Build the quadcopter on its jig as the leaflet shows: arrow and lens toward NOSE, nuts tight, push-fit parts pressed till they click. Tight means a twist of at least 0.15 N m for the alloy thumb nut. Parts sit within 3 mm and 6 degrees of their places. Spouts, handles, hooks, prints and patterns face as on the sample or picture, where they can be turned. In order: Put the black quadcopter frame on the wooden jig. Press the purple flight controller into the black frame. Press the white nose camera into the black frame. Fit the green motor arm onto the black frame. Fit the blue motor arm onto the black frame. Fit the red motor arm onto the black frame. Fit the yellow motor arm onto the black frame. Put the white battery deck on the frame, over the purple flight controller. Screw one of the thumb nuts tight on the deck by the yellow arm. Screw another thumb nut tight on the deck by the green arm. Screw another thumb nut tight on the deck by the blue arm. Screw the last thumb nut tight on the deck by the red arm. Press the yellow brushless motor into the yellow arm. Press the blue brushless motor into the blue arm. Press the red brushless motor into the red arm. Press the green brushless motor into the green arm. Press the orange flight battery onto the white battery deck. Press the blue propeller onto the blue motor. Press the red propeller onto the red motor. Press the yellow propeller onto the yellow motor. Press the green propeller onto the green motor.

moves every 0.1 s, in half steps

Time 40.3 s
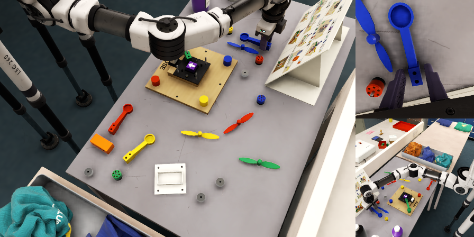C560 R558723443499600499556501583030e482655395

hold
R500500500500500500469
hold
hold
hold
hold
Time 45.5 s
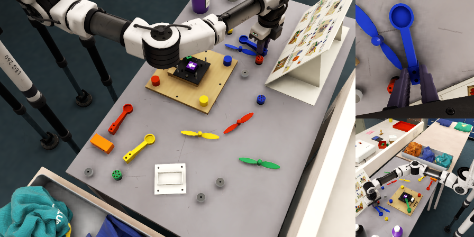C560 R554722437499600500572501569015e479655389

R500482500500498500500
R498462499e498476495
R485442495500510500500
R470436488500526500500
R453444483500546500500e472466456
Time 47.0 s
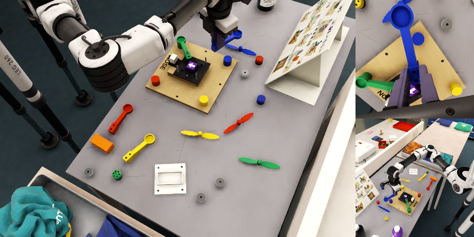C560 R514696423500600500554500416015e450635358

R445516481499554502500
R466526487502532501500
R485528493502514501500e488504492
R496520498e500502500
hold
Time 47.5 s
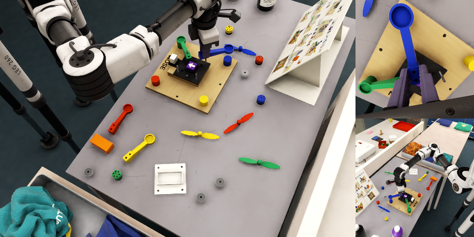C560 R506702420499600501529501404015e444636354

hold
hold
R500502500
R500506500
R501510498
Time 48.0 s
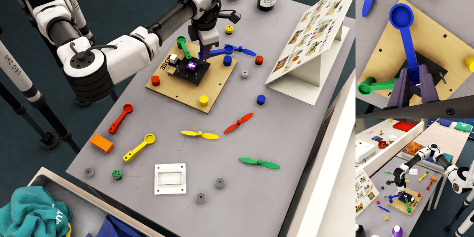C560 R506703420499600501530501404015e444636354

R500514500
R500510500
hold
hold
R500508500
R500520500
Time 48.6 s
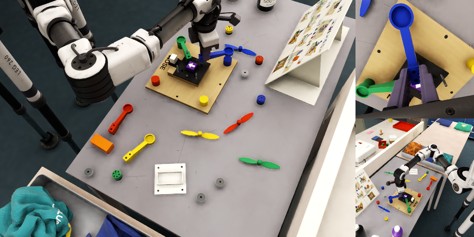C560 R506705420499600501530501404015e444638354

R500526500
R500526500
R501522498
R501516498
R500512500
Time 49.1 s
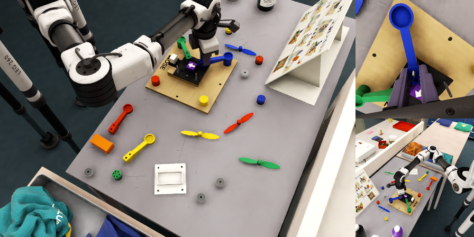C560 R506711420499600501530501405015e444641354

R500510500
R500506500
hold
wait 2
R501500498500502500510
hold
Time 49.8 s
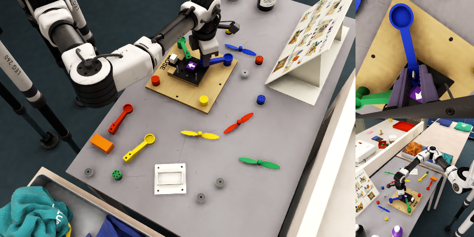C560 R506712420499600501529501404015e445642354

hold
hold
hold
hold
R499496502
R499482502500498500500e497480501
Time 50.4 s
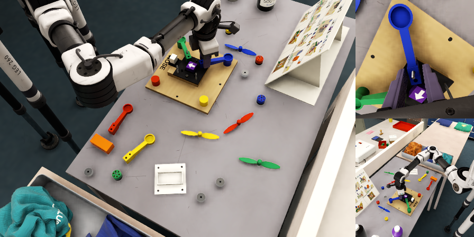C560 R506712420499600501529501404025e444642354

R498464499500496500505e497474503
R489448490500494500500
R472444478500492500500
R446456455500486500500
R426474437500476500500e400490458
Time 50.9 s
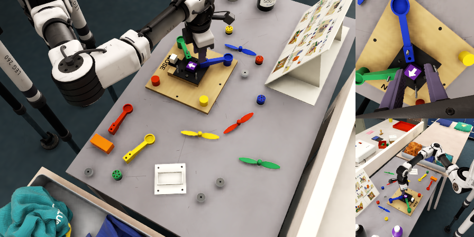C560 R500700415500600501536501407030e436636350

R415490427500470500500e386498461
R411498426499466502500e379506466
R409506425499464502500e372520472
R409512425499462502500e368524481
R412518428500466500500e370522495
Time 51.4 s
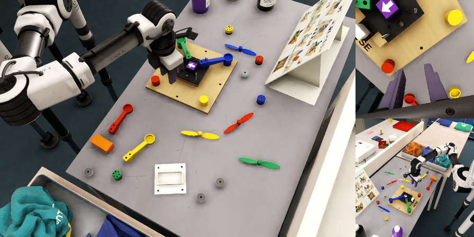C560 R476699395500600501563500423030e402639342

R418520434500470500500e378524506
R430522441499476502500e392522510
R443524452499482502500e415518513
R459528465499488502500
R474530479500492500500
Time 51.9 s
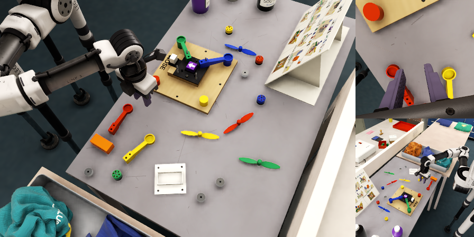C560 R459705381500600501578500437030e375645345

R487520490
hold
hold
hold
B497500500
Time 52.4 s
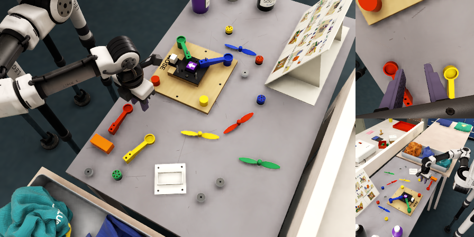C560 R457708380501600501579500439030e373646345

B488499500
B481498500
B482498500
hold
hold
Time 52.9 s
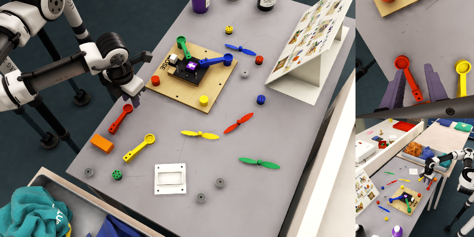C560 R451708382501600501579500438030e366646348

hold
hold
hold
hold
R489494490500496500500
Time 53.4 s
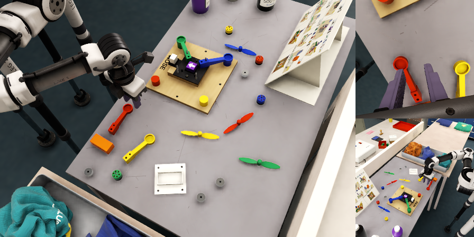C560 R451708382501600501579500439030e367646348

R474488479500490500500
R459496465500484500500
R448510454500480500500
R447522453500482500500e425510534
R450526459499484502500
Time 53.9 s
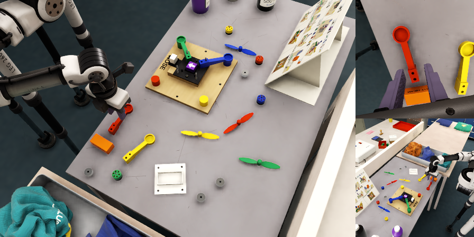C560 R439710372501600501587500451030e351648355

R465528471499488502500
R480526482
R491516491
hold
hold
hold
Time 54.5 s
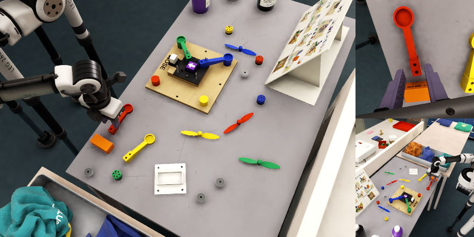C560 R435714368500600501589500455030e345650358

R502512501
R502524501
R501530498500498500500
R501528498
R500522500
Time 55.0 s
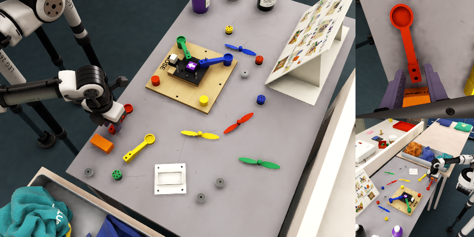C560 R435720368500600501590500456030e345653358

R500516500
hold
hold
R500500500498500499469
hold
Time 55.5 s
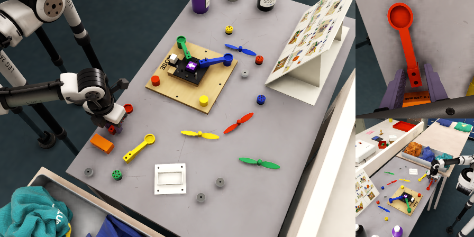C560 R435722368501600501590500456030e345655358

hold
hold
hold
hold
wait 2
R499480502
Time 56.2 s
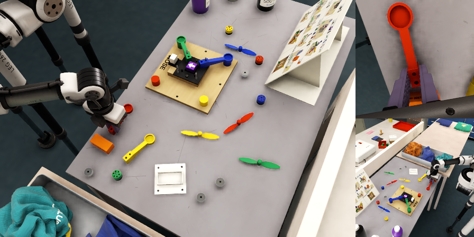C560 R435721368501600501590500456015e345655358

R504460506500494500500
R523452522500476500500
R544452538502456501500
R558456551500436500500e577472463
R567460560500420500500e595472460
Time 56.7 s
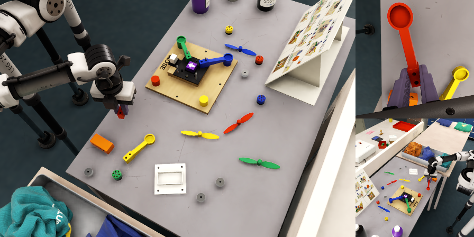C560 R445709377500600500600500493015e355648352

R571464566500404500500e604484462
R573468567500396500500e610492467
R571472566500392500500e615494476
R569474565502392501500e613494484
R569478565502392501500e614500491
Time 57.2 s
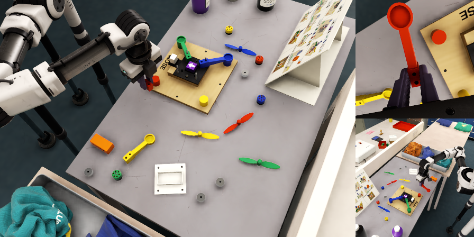C560 R464701395499600501561500579015e386645344

R572478564500392500500e617502499
R572482564501398498500e611500507
R567488564501408498500e605502516
R562498557500424500500e596502520
R552510549500442500500
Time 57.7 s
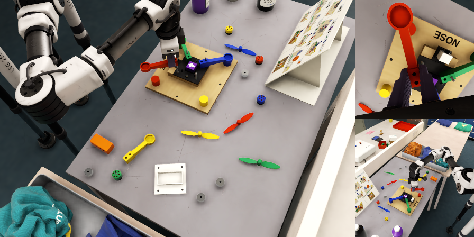C560 R482698411499600500482500598015e416645347

R534522531501466498500
R516528514501486498500
R503520503
R500506500
hold
hold
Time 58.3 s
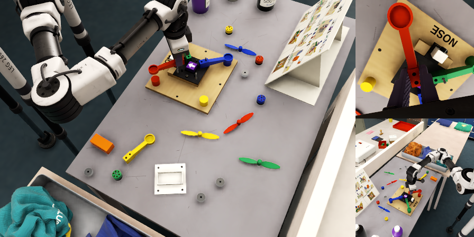C560 R485703414500600500471500596015e423648349

R498502499
R498506499
R498512499502502501500
R498514499
hold
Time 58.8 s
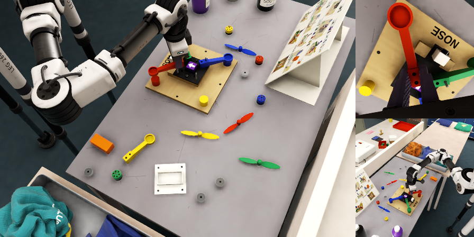C560 R485705414499600501472499596015e422650348

R500502500
hold
hold
R500510500
R500520500
R500526500
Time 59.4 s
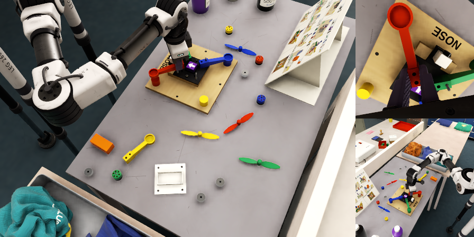C560 R485708414499600501472499596015e422651348

R500526500e502506501
R500522500
R501518498
R501514498
R500510500
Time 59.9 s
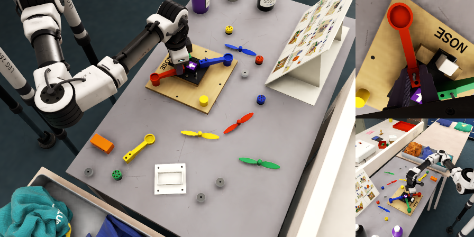C560 R485713414499600501472498596015e422653348

hold
hold
R500502500
R500500500499500502510
hold
hold
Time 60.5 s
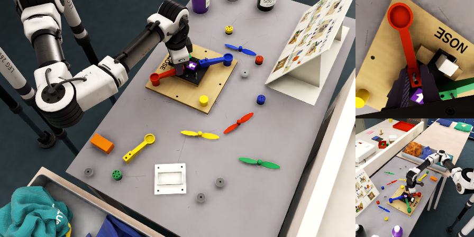C560 R485713414499600501472499596025e422653348

hold
R500496500
R500480500500498500500
R499462497
R495448491500504500500
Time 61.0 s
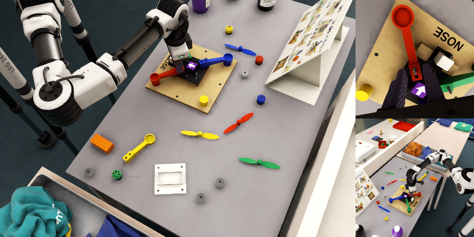C560 R485708413499600501472499596025e422652348

R490442480500514500505
R477456459500534500500e449474485
R467476438500554500500e430478485
R462492425500570500500e415486485
R460500420500582500500
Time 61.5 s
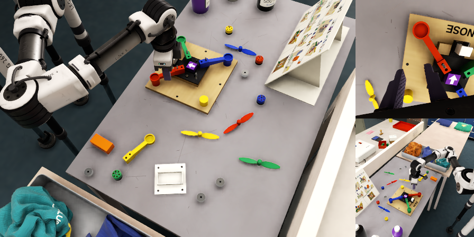C560 R477700399500600501517499598030e407646345

R458506419500592500500
R458510419499598502500e414500495
R460510420499600502500e416492501
R459512422497598501500e419492504
R458514423500598500500e423500509
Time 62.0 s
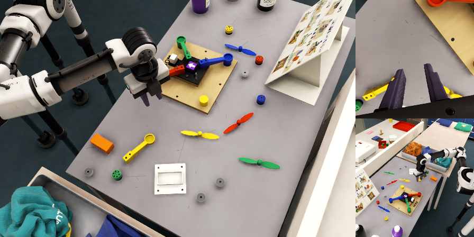C560 R466702377500600501589500546030e383646345

R461512422500600500500e433498511
R460516420499600502500e435502512
R458518419499598502500e440502514
R458522419498592499500
R459522422498582499500
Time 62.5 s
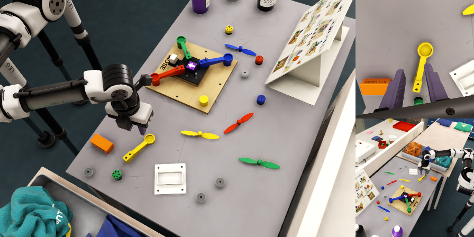C560 R455707356500600501591500459030e366647348

R463524432500566500500
R471526445500550500500e471506511
R481526460499532502500e487506505
R488524474499518502500e495510502
R494516489e497508501
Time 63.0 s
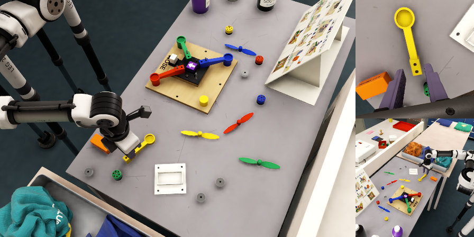C560 R449714344500600501572501430030e359650351

Re497500501
hold
hold
R500500500
hold
R500508500
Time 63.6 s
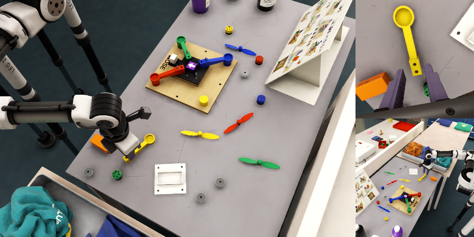C560 R449714344500600501572501430030e359650351

R500518500
R500526500
R502528501
R501526498
R500520500
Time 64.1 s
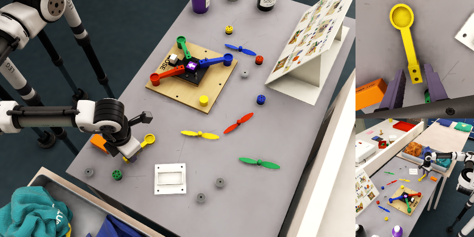C560 R449721344499600501572501431030e359653351

R500512500
hold
hold
R500500500500500500469
hold
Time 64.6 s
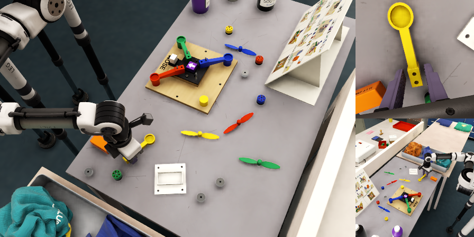C560 R449722344500600501572501431029e359654351

hold
hold
hold
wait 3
R500482500
R504462506
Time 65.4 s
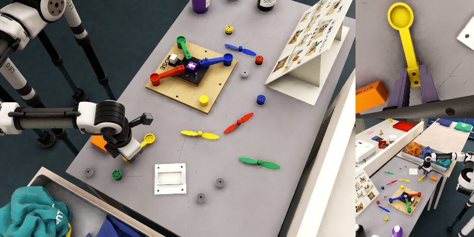C560 R449721344500600501572501431015e359654351

R520452524500514500500
R539454549500534500500e535472487
R556456570500556500500e555474481
R565460583500572500500e569478479
R572466588501586498500e584474481
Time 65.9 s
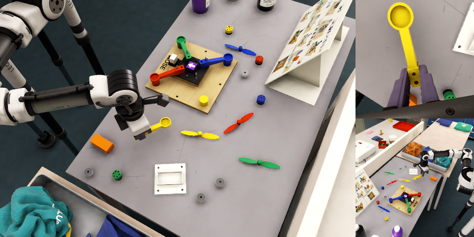C560 R460709358500600501541501409015e370647347

R573470591501596498500e593474486
R573470591500602500500e600474489
R571474590500602500500e599470495
R573476591501604498500e602468503
R575478594501604498500e610472511
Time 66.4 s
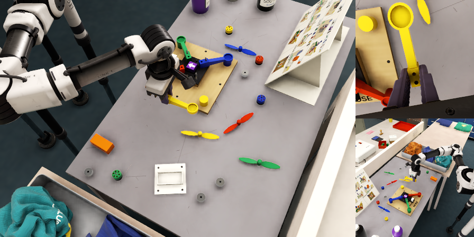C560 R479701382499600500451500413015e397639345

R574482592501596498500e611476518
R568488587501584498500e603476525
R559496573501566498500
R547506561501550498500
R531518538501530498500
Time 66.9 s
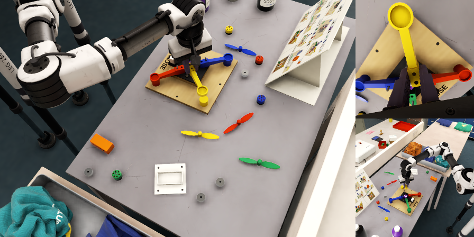C560 R496699404499600500406499465015e424634351

R516524518500514500500
R506518507
R502508501
hold
R498500499
